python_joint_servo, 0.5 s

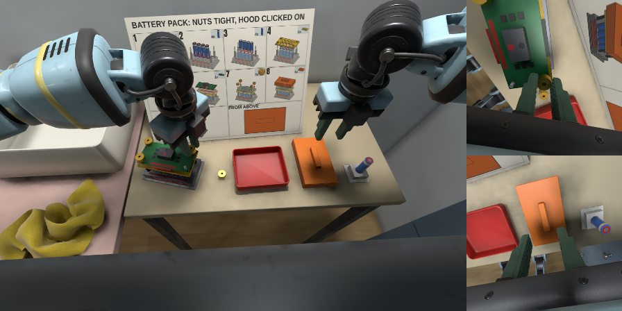R joints 122 50 -97 115 -89 86 63, 461 -227 931, 1 0 -100, 1 -100 0, 36. L joints 106 26 -84 104 -99 93 131, 467 80 894, 1 0 -100, 80 -60 1, 19. Torso joints 409. Base. Head -3 58. Camera 181 -4 1301, 53 -3 -84, -5 -100 0
right.servo_j([2.132, 0.874, -1.702, 2.000, -1.548, 1.494, 1.108])
right.gripper.move(0.036)
left.servo_j([1.851, 0.458, -1.469, 1.822, -1.730, 1.631, 2.278])
left.gripper.move(0.019)
torso.move(0.409)
base.move(0.000, 0.000, 0.000)
head.move(-0.050, 1.006)

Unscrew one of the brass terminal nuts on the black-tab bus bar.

left.servo_j([1.824, 0.453, -1.438, 1.819, -1.749, 1.660, 2.787])
left.gripper.move(0.010)
head.move(-0.050, 1.004)
